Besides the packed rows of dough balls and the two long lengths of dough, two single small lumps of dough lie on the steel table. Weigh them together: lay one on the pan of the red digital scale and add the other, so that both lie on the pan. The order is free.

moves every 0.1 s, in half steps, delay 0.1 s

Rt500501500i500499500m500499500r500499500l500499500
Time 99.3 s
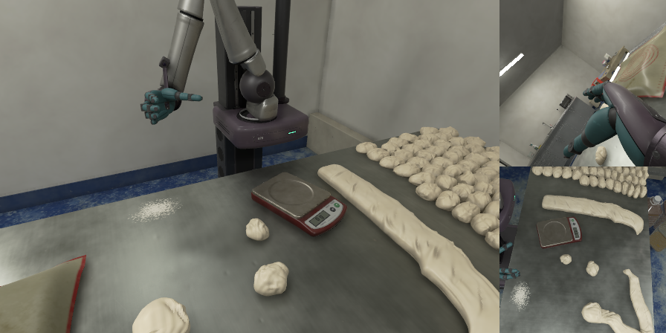C531 R457559419573485433432488428096t515488623i521606624m504606625r487607622l472604602e470493483

R510512485504506504500t500505501i500495501m500495500r500495500l500497502
R524530462509518509500i500495501
R540550442515528514500t500504501m501500500r500496500l500497502
R551564429522534518500t500501500m500498500
R553570429524536519500
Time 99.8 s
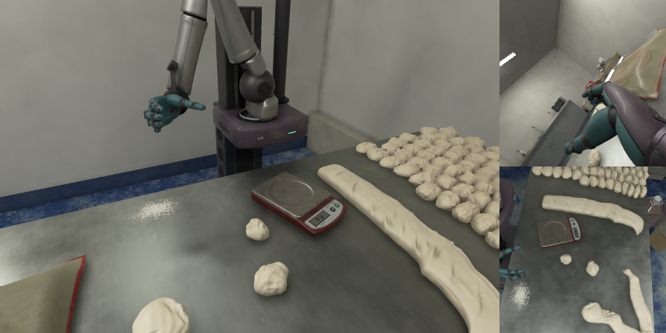C531 R459563414569490428427487433094t515493624i521600625m504602625r488601622l472601604e471493482

R553570433526534519500
R550566441526532517500
R548560447527530515500
R545554452525528515500
R544550458523526512500
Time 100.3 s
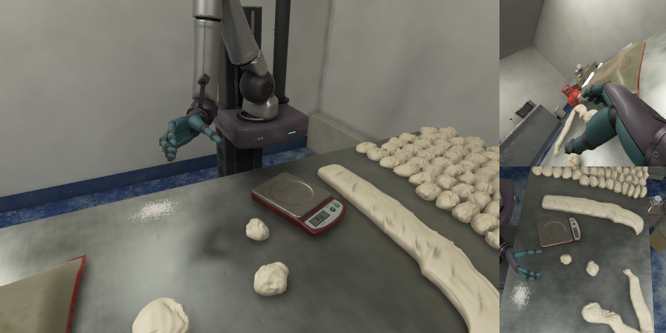C531 R470578399548513413414487450092t515493624i521600625m504600625r488601622l472600605e475493474

R544546462521524512500
R543542468521524512500
R543540474521524510500
R544540480521524510500
R546538487521524510500
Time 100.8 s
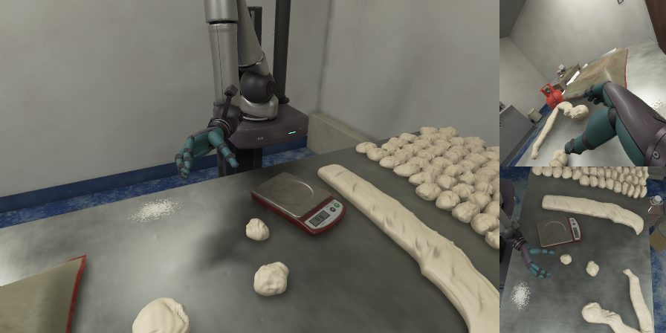C531 R477587392534527410409486462092t515493624i521600625m504600625r488601622l472600605e480494465

R547538491521522510500
R547536495521522510500
R546536499521522508500
R546536503521524508500
R548534505521524508500
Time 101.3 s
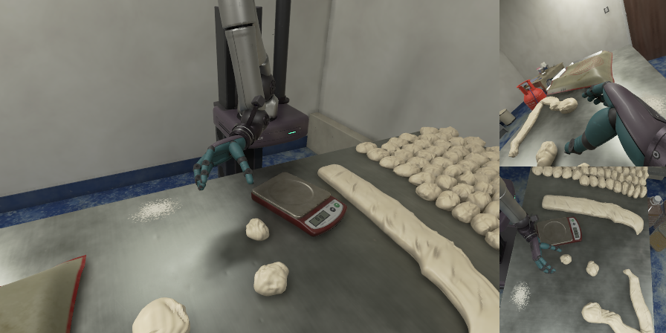C531 R487596390516543411404484475092t515493624i521600625m504600625r488601622l472600605e488496456

R549534509523524510500
R551534511523522510500
R551534513523524510500e539524456
R555536516523524510500e537528452
R556536520523524510500
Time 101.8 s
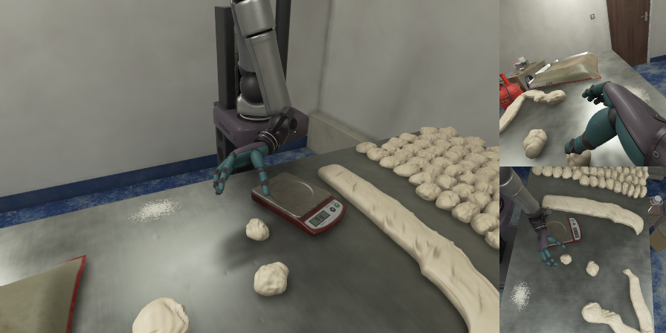C531 R495603392500555417403480487092t515493624i521600625m504600625r488601622l472600605e497499448

R558538522523522508500
R548530521519518506500
hold
hold
R502502504
